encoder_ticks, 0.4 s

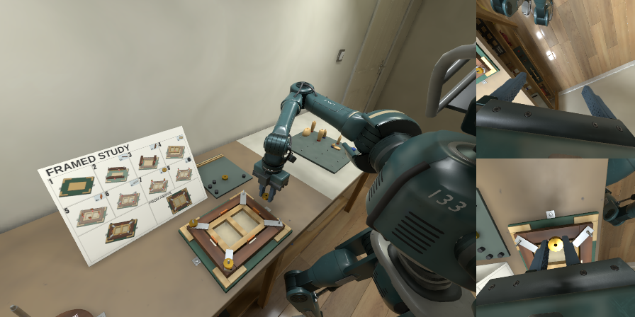R joints 103 63 -113 131 -93 78 -157, 336 -234 908, 0 -1 -100, -71 70 -1, 27. L joints -19 123 29 123 120 -78 44, 349 290 1056, 0 0 -100, 0 100 0, 110. Torso joints 377. Base. Camera 482 296 1432, -6 -82 -57, -100 3 6
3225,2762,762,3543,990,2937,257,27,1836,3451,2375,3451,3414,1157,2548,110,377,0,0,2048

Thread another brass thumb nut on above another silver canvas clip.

3207,2634,762,3618,967,2909,219,15,1835,3451,2375,3453,3412,1158,2549,110,378,0,0,2048
